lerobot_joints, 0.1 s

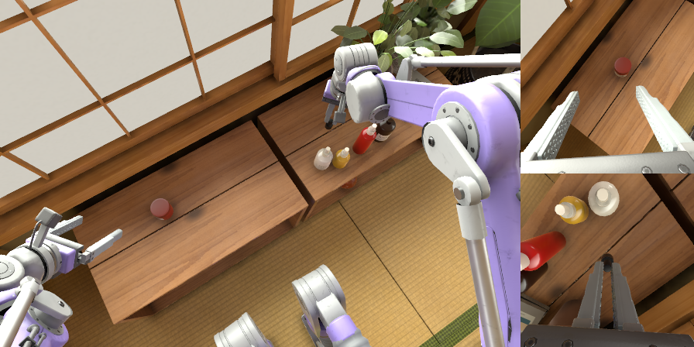R joints 19 54 131 5 77 30, 499 -379 404, 0 0 -100, 76 64 0, 11. L joints 17 34 135 36 67 102, 505 235 521, 34 -40 -85, -76 -65 0, 80. Torso joints 71. Camera 222 17 1226, 28 -17 -94, -52 -85 0
{"right_j1.pos": 19.3, "right_j2.pos": 53.6, "right_j3.pos": 130.5, "right_j4.pos": 4.6, "right_j5.pos": 77.5, "right_j6.pos": 30.1, "right_grip.pos": 13, "left_j1.pos": 17.5, "left_j2.pos": 33.9, "left_j3.pos": 135.4, "left_j4.pos": 36.1, "left_j5.pos": 67.3, "left_j6.pos": 102.4, "left_grip.pos": 99, "t1.pos": 70.9}

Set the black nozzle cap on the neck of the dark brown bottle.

{"right_j1.pos": 19.9, "right_j2.pos": 47.6, "right_j3.pos": 130.4, "right_j4.pos": 4.8, "right_j5.pos": 77.5, "right_j6.pos": 23.9, "right_grip.pos": 0, "left_j1.pos": 17.5, "left_j2.pos": 33.9, "left_j3.pos": 135.4, "left_j4.pos": 36.1, "left_j5.pos": 67.3, "left_j6.pos": 102.4, "left_grip.pos": 100, "t1.pos": 70.8}
